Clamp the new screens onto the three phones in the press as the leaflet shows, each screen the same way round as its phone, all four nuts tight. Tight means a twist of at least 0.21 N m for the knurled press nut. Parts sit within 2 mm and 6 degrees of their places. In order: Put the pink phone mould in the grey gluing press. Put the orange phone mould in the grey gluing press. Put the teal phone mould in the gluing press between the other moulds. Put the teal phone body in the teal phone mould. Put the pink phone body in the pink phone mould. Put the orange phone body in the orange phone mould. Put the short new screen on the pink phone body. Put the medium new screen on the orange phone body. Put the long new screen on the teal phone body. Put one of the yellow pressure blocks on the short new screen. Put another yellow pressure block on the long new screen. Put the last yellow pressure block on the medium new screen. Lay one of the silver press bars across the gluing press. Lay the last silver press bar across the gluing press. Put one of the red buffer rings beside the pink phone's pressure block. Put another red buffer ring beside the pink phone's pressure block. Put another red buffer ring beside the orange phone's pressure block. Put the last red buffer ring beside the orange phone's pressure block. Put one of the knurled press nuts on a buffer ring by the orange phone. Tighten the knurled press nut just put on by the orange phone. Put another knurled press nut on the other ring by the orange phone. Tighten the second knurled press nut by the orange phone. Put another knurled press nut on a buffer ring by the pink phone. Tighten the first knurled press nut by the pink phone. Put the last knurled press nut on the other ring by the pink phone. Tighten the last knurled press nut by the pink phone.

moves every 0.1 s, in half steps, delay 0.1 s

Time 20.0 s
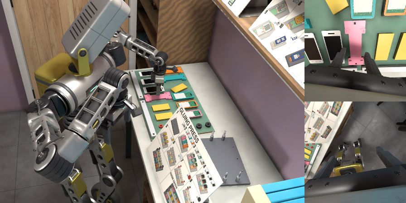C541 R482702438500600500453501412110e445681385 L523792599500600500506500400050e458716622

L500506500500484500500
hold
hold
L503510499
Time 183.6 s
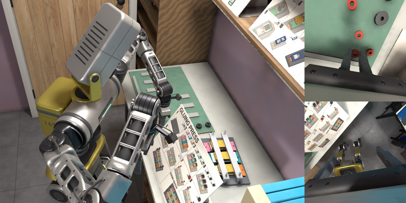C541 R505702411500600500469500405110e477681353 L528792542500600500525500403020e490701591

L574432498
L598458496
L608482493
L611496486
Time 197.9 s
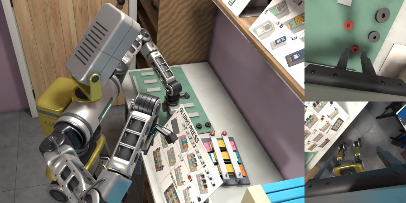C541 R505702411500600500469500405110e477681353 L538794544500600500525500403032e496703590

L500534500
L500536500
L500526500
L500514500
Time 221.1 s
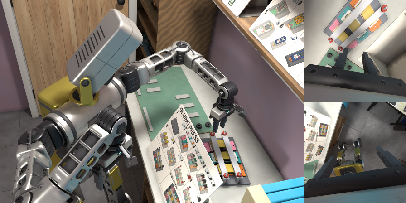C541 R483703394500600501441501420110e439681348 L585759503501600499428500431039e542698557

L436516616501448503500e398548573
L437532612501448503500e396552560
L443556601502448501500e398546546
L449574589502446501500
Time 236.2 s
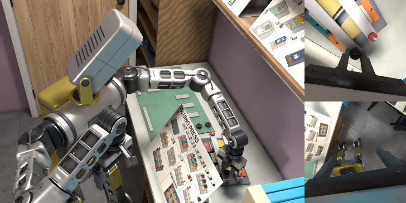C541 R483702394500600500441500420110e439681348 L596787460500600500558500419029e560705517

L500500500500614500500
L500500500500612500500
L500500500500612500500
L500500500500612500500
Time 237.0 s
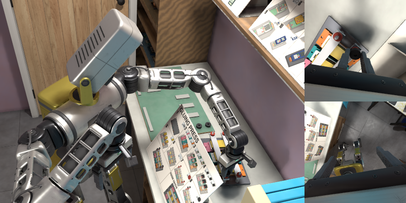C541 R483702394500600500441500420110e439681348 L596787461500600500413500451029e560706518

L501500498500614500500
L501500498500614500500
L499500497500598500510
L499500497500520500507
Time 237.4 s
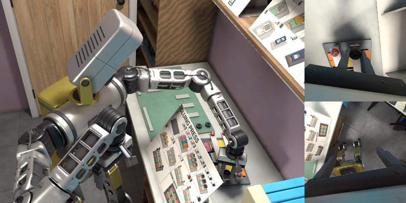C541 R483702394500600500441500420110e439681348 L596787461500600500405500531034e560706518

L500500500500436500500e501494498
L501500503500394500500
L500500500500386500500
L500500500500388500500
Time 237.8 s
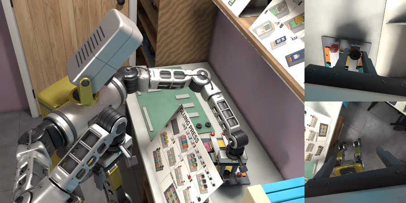C541 R483702394500600500441500420110e439681348 L596787460500600500401500487036e560706518

L500500500500388500500
L499500502500386500500e500492500
L499500502500386500500
L500500500500388500500
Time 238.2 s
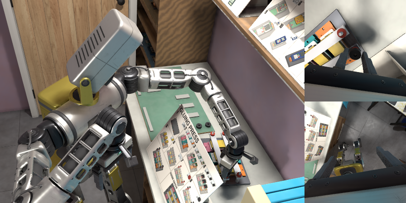C541 R483702394500600500441500420110e439681348 L596787461500600500444500417036e560705518

L501500498500388500500
L500500500500388500500
L500500500500388500500
L500500500500388500500
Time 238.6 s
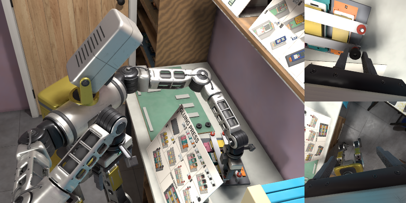C541 R483703394500600500441501420110e439681348 L596787461500600500523500403036e560705517

L500500500500388500500e501492496
L500500500502388501500
L500498500500388500500
L500500500500386500500
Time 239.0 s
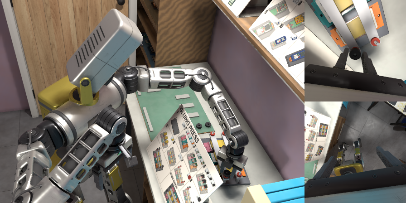C541 R483702394500600500441501420110e439681348 L596787461500600500588500452036e560704517

L500500500500394500500
L498500499500434500500
L498500499500476500500
hold
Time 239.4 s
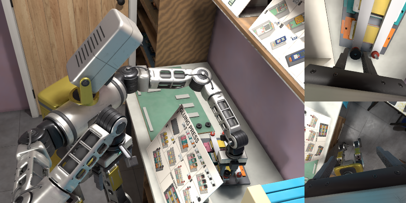C541 R483702394500600500441501420110e439681348 L596787460500600500599500511036e560704517

hold
L500500500500548500489
L500500500500594500500
L500500500500610500500
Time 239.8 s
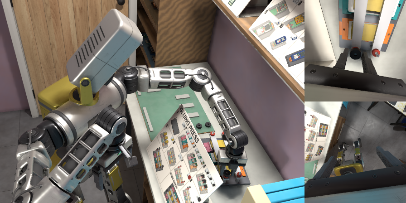C541 R483702394500600500441501420110e439681348 L596787460500600500599500488028e560704517

L500500500500612500500e501496498
L500500500500614500500
L500500500500614500496
L500500500500612500500
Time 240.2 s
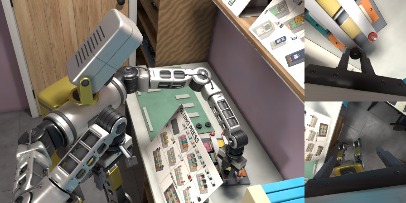C541 R483703394500600500441501420110e439681348 L596787460500600500558500418028e560704517

L500500500500612500500
L500500500500612500500
L500500500500612500500
L500500500500614500500
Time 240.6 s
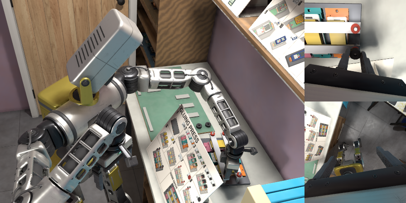C541 R483702394500600500441500420110e439681348 L596787461500600500478500402028e560705518

L501500498500614500500e501498496
L501500498500612500500
L501500498500612500500
L501500498500614500500
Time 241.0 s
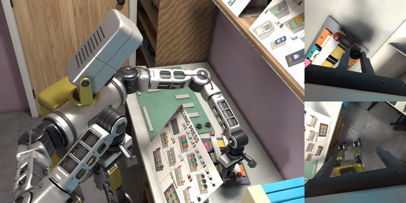C541 R483702394500600500441500420110e439681348 L596787461500600500413500451028e560706518

L501500498498614499500
L501500498498612499500e499496502
L499500497500596500510
L499500497500520500508
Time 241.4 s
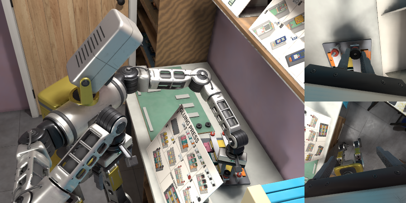C541 R483702394500600500441500420110e439681348 L596787461500600500405500530028e560706518

L500500500500438500500
L501500503500396500500
L499500502500386500500
L500500500500386500500
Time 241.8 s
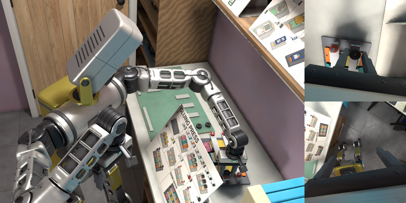C541 R483703394500600500441500420110e439681348 L596787460500600500401500487036e560706518

L500500500500388500500e501494498
L500500500500388500500
L500500500500388500500
L500500500500388500500
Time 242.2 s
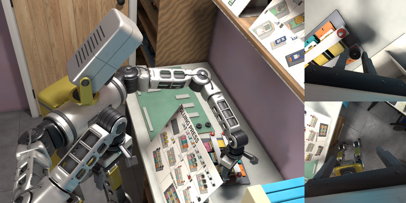C541 R483702394500600500441501420110e439681348 L596787460500600500443500418036e560705518

L500500500500388500500
L500500500500386500500
L499500502500386500500e501490498
L500500500500388500500
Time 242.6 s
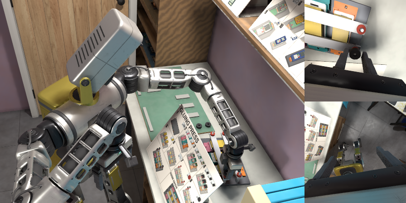C541 R483702394500600500441500420110e439681348 L596787461500600500523500403036e560706518

L501500498500388500500
L500500500502388501500
L500500500500388500500
L500500500500388500500
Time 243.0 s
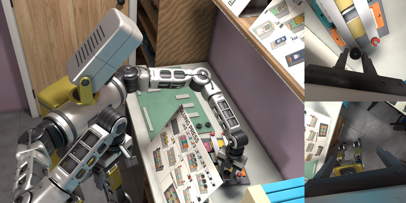C541 R483703394500600500441501420110e439681348 L596787461500600501588500452036e560704517

L500500500500394500500
L500500500500434500500
L500500500500476500500
hold
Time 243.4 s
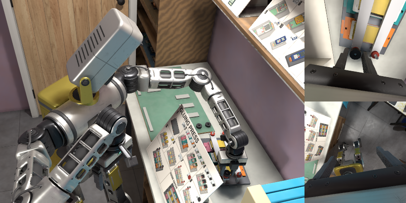C541 R483702394500600500441501420110e439681348 L596787461500600500599500510036e560705517

hold
L500500500500548500488
L500500500500594500500e500494500
L500500500500610500500
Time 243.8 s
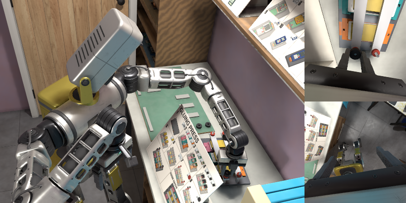C541 R483702394500600500441501420110e439681348 L596787461500600500599500488029e560705517

L500500500500612500500
L500500500500614500500
L500500500500612500500
L500500500500612500500
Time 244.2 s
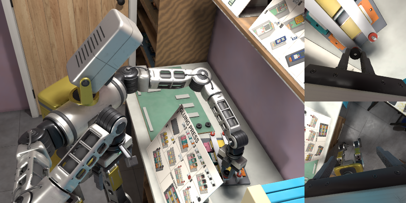C541 R483702394500600500441500420110e439681348 L596787461500600500558500418029e560705517

L500500500500614500500
L500500500500614500500
L500500500500612500500e501496498
L500500500500612500500
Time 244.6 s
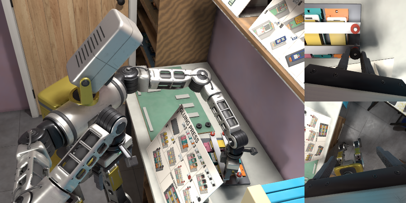C541 R483702394500600500441500420110e439681348 L596787461500600500478500402029e560706518

L500500500500612500500
L500500500500612500500
L500500500500614500500
L500500500500614500500
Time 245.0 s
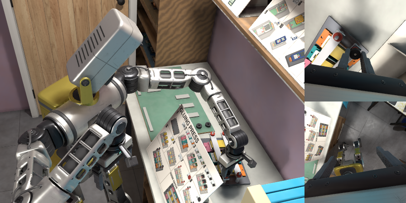C541 R483703394500600500441500420110e439681348 L596787461500600500413500451029e560706518

L500500500500612500500
L500500500500612500500
L500498500500598500510e500494500
L500498500500520500507
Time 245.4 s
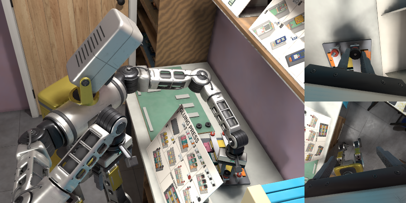C541 R483703394500600500441501420110e439681348 L596787461500600500405500531029e560707518

L499500497500436500500
L498500499500396500500
L500500500500388500500
L502500501500386500500
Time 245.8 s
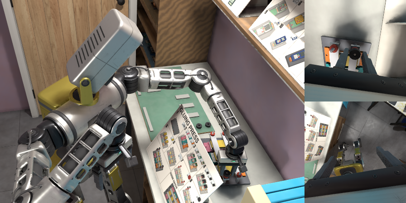C541 R483702394500600500441500420110e439681348 L596787460500600500401500487036e560706518

L500500500500386500500
L500500500500388500500e501492496
L500500500500388500500
L500500500500388500500
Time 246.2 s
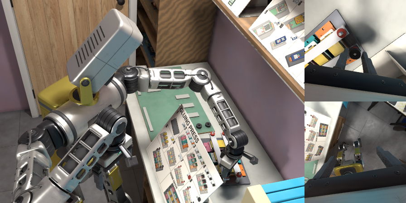C541 R483702394500600500441500420110e439681348 L596787461500600500443500418036e560706518

L500500500500388500500
L500500500500388500500
L500500500500386500500
L500500500500386500500e501494496
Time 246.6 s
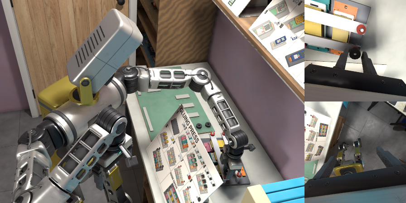C541 R483702394500600500441500420110e439681348 L596787460500600500523500403036e560705518

L499500502500388500500
L500500500500388500500
L500500500500388500500
L500500500500388500500
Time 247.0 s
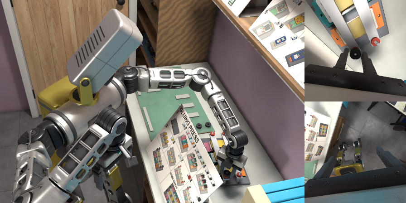C541 R483702394500600500441500420110e439681348 L596787461500600500588500452036e560704517

L500500500500396500500
L500500500500434500500
L500500500500474500500
hold
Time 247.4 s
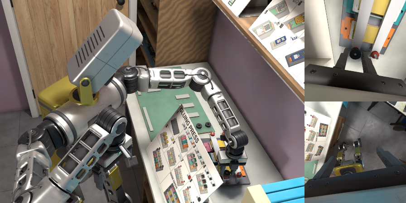C541 R483702394500600500441501420110e439681348 L596787461500600500599500511036e560705517

hold
L500500500500548500489e501494496
L500500500500594500500
L500500500499612502500
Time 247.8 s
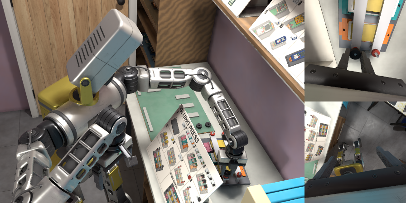C541 R483702394500600500441500420110e439681348 L596787461500600500599500488029e560704517

L500500500500612500500
L500500500500612500500
L500500500500614500500
L500500500500614500500
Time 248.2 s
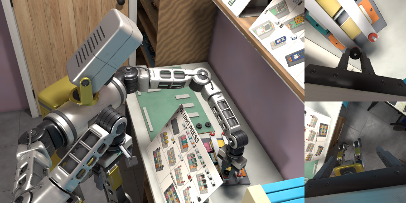C541 R483702394500600500441500420110e439681348 L596787461500600500558500419029e560705517

L500500500500612500500
L500500500500612500500e501496498
L500500500500612500500
L500500500500614500500
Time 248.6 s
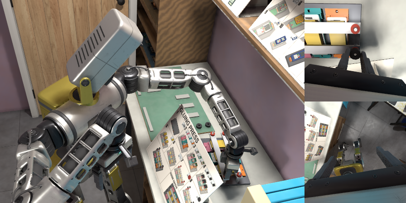C541 R483702394500600500441501420110e439681348 L596787461500600500478500402029e560705517

L500500500500614500500
L500498500500612500500
L500498500500612500500
L500498500500612500500
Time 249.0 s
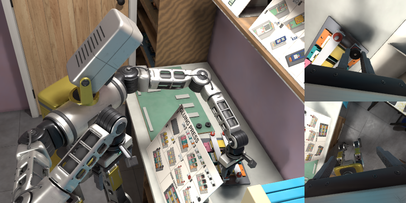C541 R483703394500600500441501420110e439681348 L596787461500600500413500451029e560706518

L500498500500612500500e500496500
L500498500500614500500
L500498500500598500510
L500498500500520500507
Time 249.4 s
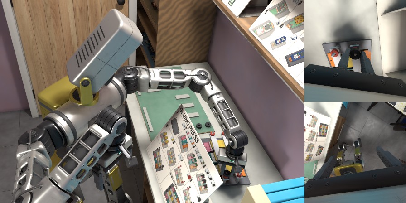C541 R483703394500600500441500420110e439681348 L596787461500600500405500531031e560706518

L500500500500436500500
L500502500500396500500
L500500500500388500500e501494498
L500500500500386500500
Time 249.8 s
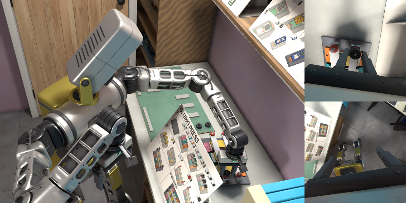C541 R483702394500600500441500420110e439681348 L596787461500600500401500487036e560706518

L498500499500386500500
L498502499500388500500
L500500500500388500500
L500500500500388500500
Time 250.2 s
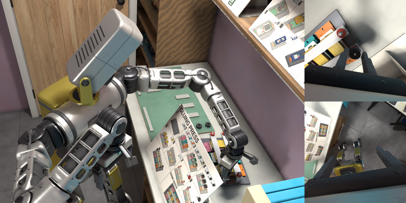C541 R483703394500600500441500420110e439681348 L596787460500600500443500418036e560706518

L500500500500388500500e501492496
L500500500500388500500
L500498500500386500500
L500500500500386500500
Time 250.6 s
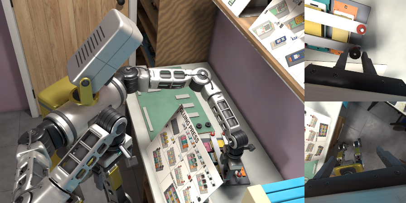C541 R483703394500600500440500420110e439681348 L596787460500600500523500403036e560705517

L502500501500388500500
L500500500500388500500
L500500500500388500500
L500500500500388500500e502492494
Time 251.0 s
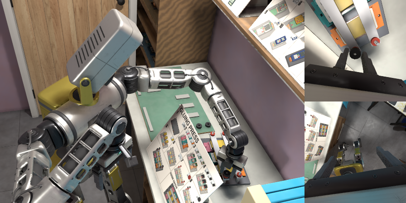C541 R483702394500600500441501420110e439681348 L596787460500600500588500452036e560705517

L500500500500394500500
L500500500500434500500
L499500502500476500500
hold
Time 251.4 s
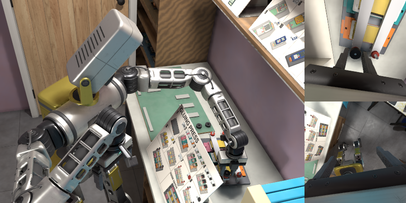C541 R483702394500600500441500420110e439681348 L596787460500600500599500511036e560704517

L500500500
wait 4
L499502497
hold
L500500500
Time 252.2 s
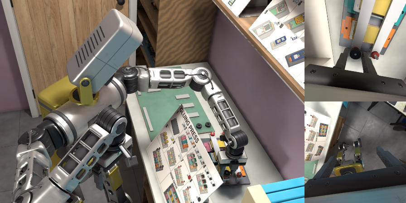C541 R483702394500600500441500420110e439681348 L596787460500600500599500511036e560704517

hold
L500500500500524500489
L500500500500570500500
L500500500502602501500
L500500500502612501500
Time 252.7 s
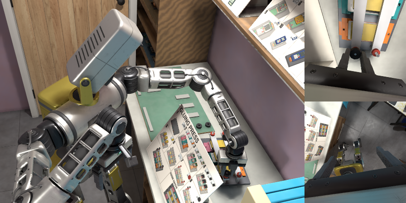C541 R483702394500600500441501420110e439681348 L596787460500600500599500488028e560704517

L500500500500612500500
L500500500499612502500
L500500500500612500500e499498502
L500500500500612500500
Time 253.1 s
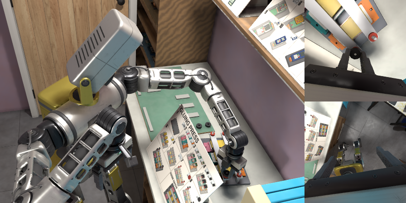C541 R483702394500600500441500420110e439681348 L596787460500600500558500418028e560705517

L501500498500614500500
L501500498500614500500
L501500498498612499500
L501500498500612500500
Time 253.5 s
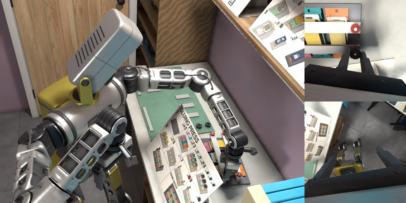C541 R483702394500600500441500420110e439681348 L596787461500600501478501402028e560706517

L501500498500612500500e501496498
L501500498499614502500
L501500498499614502500
L501500498498612499500
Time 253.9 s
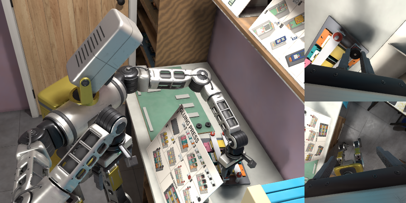C541 R483702394500600500441501420110e439681348 L596787461500600500413500451027e560706517

L499500497498612499500
L499500497500612500500
L499500497499566502509
L499500497499482502500
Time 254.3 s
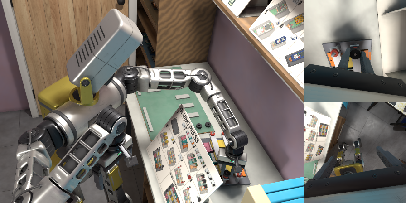C541 R483702394500600500441500420110e439681348 L596787461500600500405500531027e560707518

L499500497500422500500e502492494
L499500502500400500500
L500498500500398500500
L501500503500398500500
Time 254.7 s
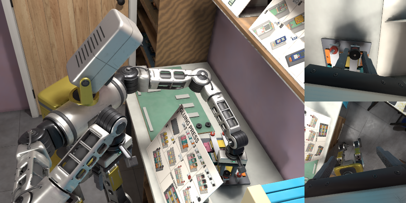C541 R483703394500600500440501420110e439681348 L596787460500600500400500494036e560706518

L502502501500400500500
L500500500500400500500
L498500499500398500500
L500500500500398500500
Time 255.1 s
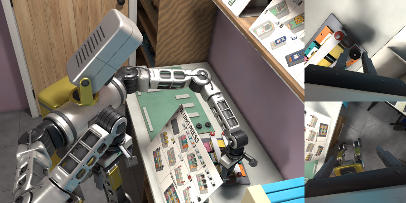C541 R483702394500600500441500420110e439681348 L596787460500600500431500427036e560706518

L499500502500400500500e501492498
L500500500500400500500
L500500500500444500488
L500500500500524500500
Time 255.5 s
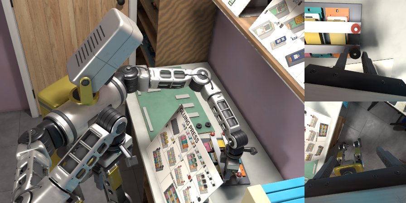C541 R483702394500600500441501420110e439681348 L596787460500600500499500400036e560705517

L501500498500580500500
L501500498500600500500
L501500498500602500500
L501500498500602500500
